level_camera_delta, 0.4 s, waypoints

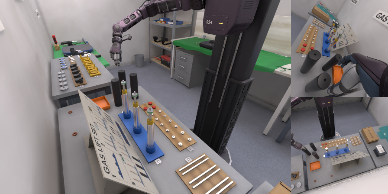R -177 323 918, 0 100 0, -10 0 -99, 64, tips 13 1 105, 20 78 106, 5 78 105, -8 34 56, -18 33 50. Base. Camera 561, -1 54 84, 100 2 0

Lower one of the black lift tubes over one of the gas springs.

R512524506501491500499t500500500i500500500m500500500r501500500l500500500 B500500500
